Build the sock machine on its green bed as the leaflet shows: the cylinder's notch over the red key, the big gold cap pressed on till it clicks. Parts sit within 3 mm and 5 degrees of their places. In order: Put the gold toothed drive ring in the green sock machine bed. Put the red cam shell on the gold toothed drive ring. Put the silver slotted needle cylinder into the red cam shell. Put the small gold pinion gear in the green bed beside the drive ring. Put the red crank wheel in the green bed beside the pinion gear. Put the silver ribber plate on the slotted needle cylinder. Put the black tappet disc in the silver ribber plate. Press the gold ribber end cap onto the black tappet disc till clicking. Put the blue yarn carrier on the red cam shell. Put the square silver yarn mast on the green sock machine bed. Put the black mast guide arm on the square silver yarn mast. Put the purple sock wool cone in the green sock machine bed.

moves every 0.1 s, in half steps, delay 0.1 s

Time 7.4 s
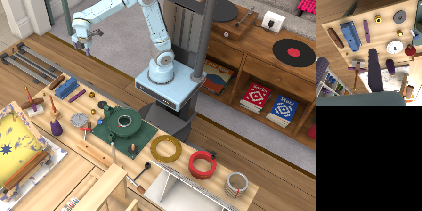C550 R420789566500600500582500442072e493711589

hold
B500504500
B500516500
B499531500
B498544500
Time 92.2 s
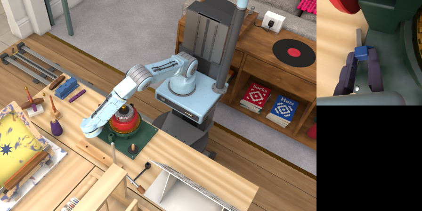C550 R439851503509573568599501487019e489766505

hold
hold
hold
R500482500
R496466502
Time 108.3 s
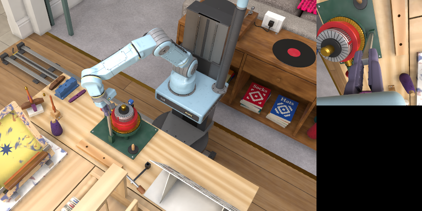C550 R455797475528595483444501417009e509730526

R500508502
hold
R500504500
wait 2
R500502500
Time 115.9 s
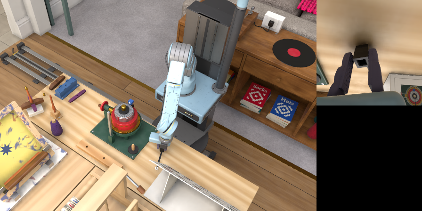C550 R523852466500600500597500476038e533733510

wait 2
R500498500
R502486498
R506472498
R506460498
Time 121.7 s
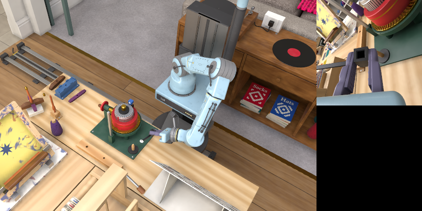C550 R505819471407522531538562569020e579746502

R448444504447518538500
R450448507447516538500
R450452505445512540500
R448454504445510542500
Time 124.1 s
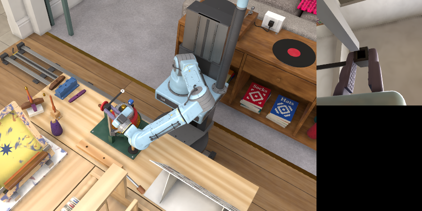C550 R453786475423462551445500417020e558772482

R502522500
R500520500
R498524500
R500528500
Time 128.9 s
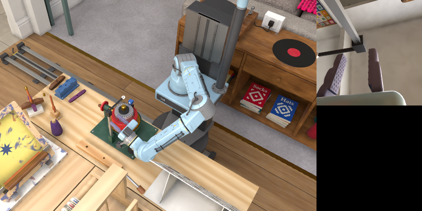C550 R459798468423463552445499417039e561781479

R494412506
R488390506
R480380509
R472380513500500500503
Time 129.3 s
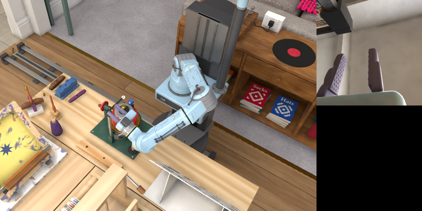C550 R457780469423464552445499417039e561772482

R459382517500500500503
R453392521496498500500
R445410520480488499500
R441426522462478497500
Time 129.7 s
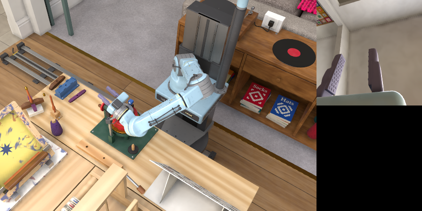C550 R448755473422466552446496416042e556758488

R445448520450472497500
R451462517442470494500
R456476515438472492500
R456484515436476492500
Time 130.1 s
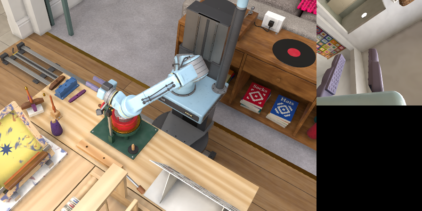C550 R436744477411487545462465414042e548742499

R460490511436480490500
R462494511436484488500
R464496511434488486500
R464502509434490484500
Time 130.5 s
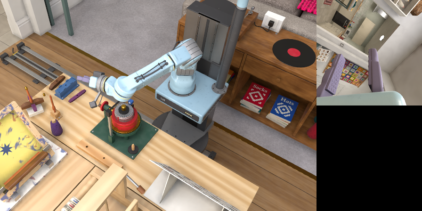C550 R428742479406513532468431436042e541731511

R466504509437494482500
R466506511437496478500
R466510509437500476500
R466510509437504476500
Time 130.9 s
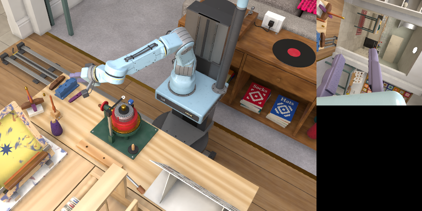C550 R420742482409538517458413473042e532725522

R466516507439508474500
R468518509441510470500
R468520509441512468500
R468524509443514466503
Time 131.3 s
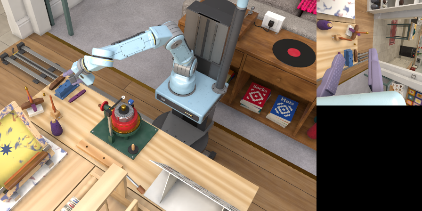C550 R413745483420560501441421515042e522723529

R466528509447518464500
R466532509449520460500
R464538509451522459500
R464544511453524457500
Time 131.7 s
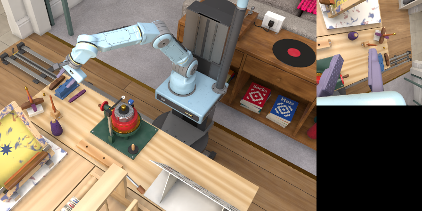C550 R406750486437576484428452551045e509726533

R460554511455526455500
R456566513461526457500
R449586517473518467500
R447604516485510480500
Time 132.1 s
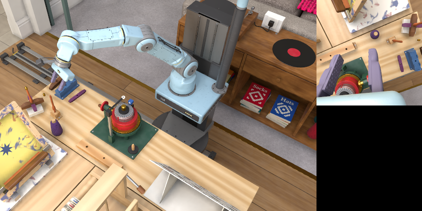C550 R397762488459586469432493573045e493734536

R451612517494504490500
R458618513
R468620509e474524503
R476620507e476524503
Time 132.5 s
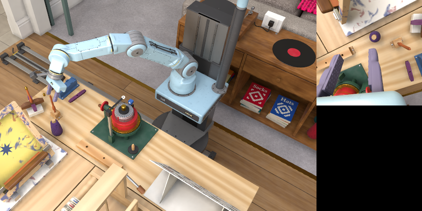C550 R387786491464587467434501575045e482743536

R482620505
R486618502
R492592500
R496564500
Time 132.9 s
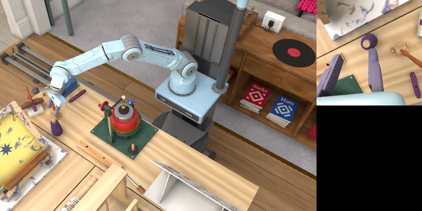C550 R383812492464587467434501575045e477749536

R500532500
hold
hold
hold
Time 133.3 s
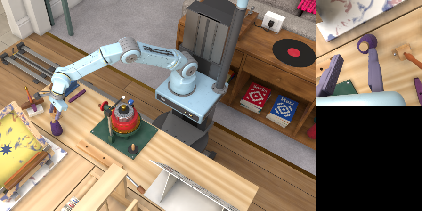C550 R383818492464587466434501575045e475752535

R496516498500500502500
R494532494
R492540492500502502500
R492538490
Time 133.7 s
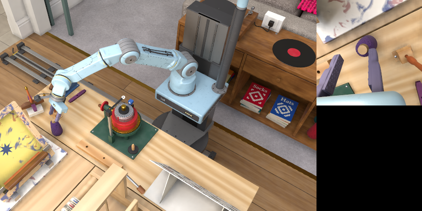C550 R382822491463587467434500575045e474753535

R494530490500500502500
R498520490
R500508494
hold
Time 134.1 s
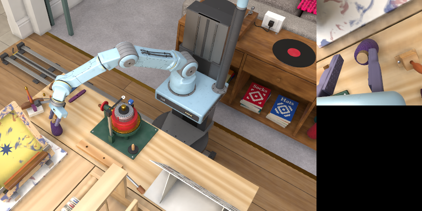C550 R381828489462586467434500575045e472757533

R500502498500500500471
hold
hold
hold
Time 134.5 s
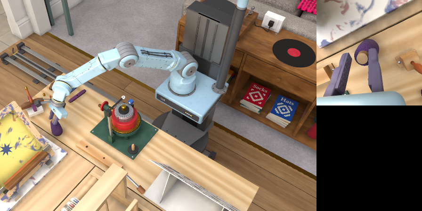C550 R381828489461586467434500575025e472757533

hold
R500500500
R500500500500500500492
hold
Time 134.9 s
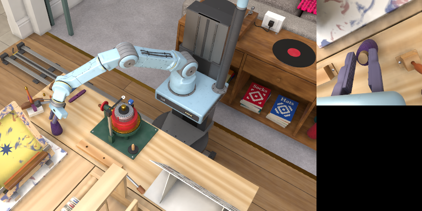C550 R381828489462586467434500575021e472757533

hold
hold
hold
hold
R500478500
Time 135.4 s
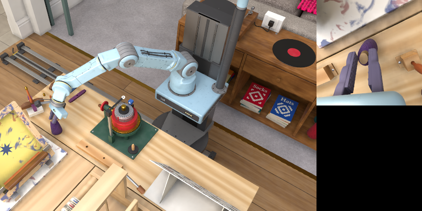C550 R381828489462586467434500575019e472757533

R500456500
R502430500
R504416500
R508396498
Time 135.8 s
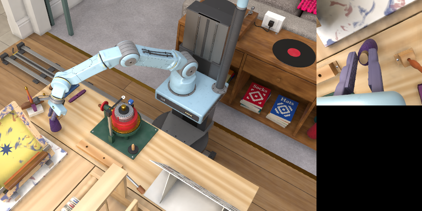C550 R381820489462586467434500575019e474754533

R514384496
R522378493
R530382493e528462511
R540384491
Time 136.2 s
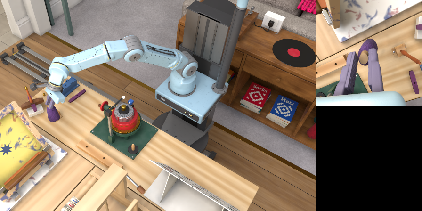C550 R384795488462586467434500575019e480747534

R548388489
R561392482
R569402482
R581412480
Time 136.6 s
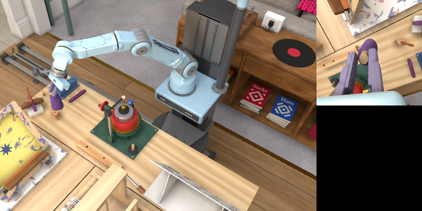C550 R395771486462586467434500575019e488738535

R591420477
R599436475498500498500
R609450473
R615468473
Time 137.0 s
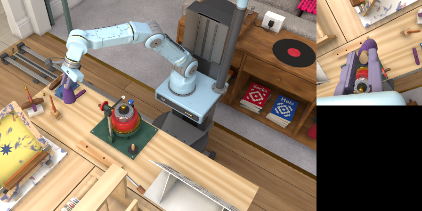C550 R414754481462586466434500575019e504727536

R619484469
R617504471
R617520471500500498500
R611540471
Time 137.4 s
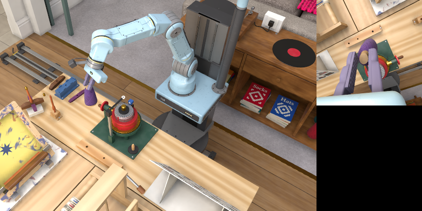C550 R439750475462586466434500575019e523717541

R601554475
R575550482
R550540487
R534536491500500498500e522498495
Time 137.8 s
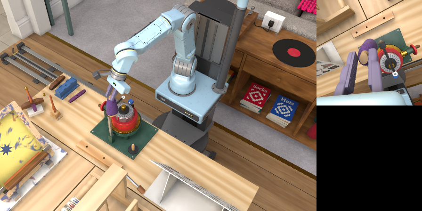C550 R460760470462586466434501575019e535713547

R534534491e532502485
R538538489e539502481
R538552491e539504479
R538566491e541506473
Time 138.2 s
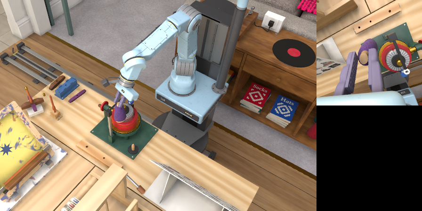C550 R468768468463586466434501575019e541713545

R540578489e539510469
R538594489e535514461
R534610493e536524447
R528618493e532532435
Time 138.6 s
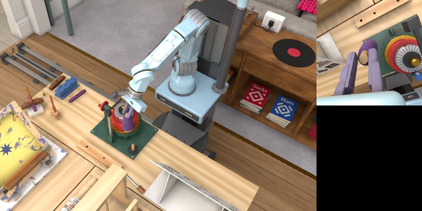C550 R478789466463587466434501575019e551716535

R518610497e522534435
R508586500e508526448
R504556500e497516468
R502526500e496508486
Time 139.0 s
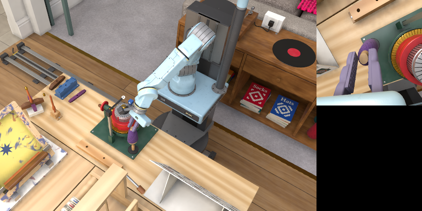C550 R481808465463587466434501575019e554721525

hold
hold
hold
R498508502498500502500
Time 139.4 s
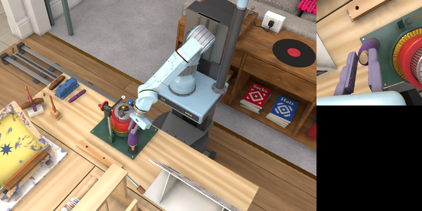C550 R481812465463587466434501575019e554722523

R496516504
R496518504498500502500
R500518502
R500518500
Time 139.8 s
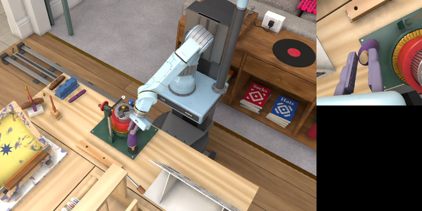C550 R480814465462586465434501575019e552722523

R500516500
R500510500
hold
hold
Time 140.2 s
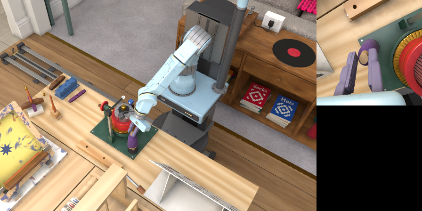C550 R480817465462585465434502575019e550723522

hold
R498500498500500500514
hold
hold
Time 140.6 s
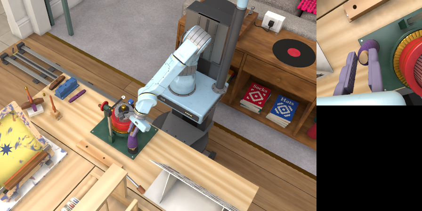C550 R480817465462586465434502575024e550723522

hold
R502498502
R504488508
R508474516
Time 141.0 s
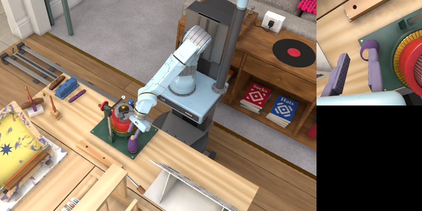C550 R481816466462586465434502575033e551722523

R511456522
R517440525500500500506
R519430527e553484538
R517424527500500500509e561490534
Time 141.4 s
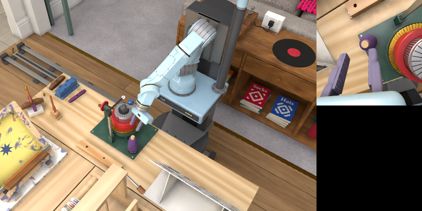C550 R483806471462586464434502575037e555719529

R517424525e555492534
R515424524e551496532
R513436520e541498527
R510452514e527498521
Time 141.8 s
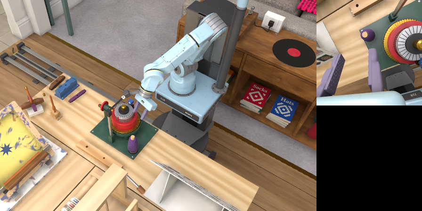C550 R487790476462586464433502575042e567717537

R504472508
R500492504500500500503
R500500500
hold
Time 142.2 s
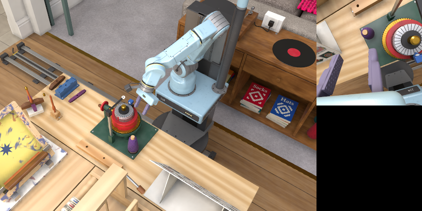C550 R488786478463586464433502575045e570716540

hold
hold
hold
hold
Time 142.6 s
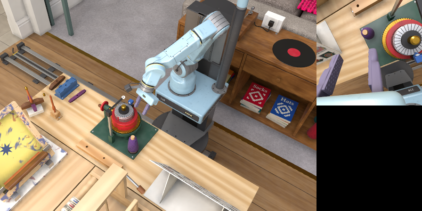C550 R488785478463586464434502575045e571716540

hold
hold
hold
hold
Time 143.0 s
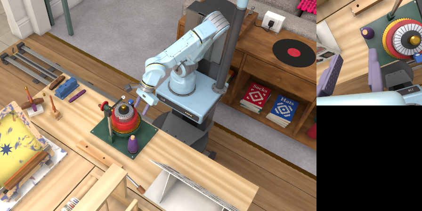C550 R488786478462586464434502575045e571716540

done
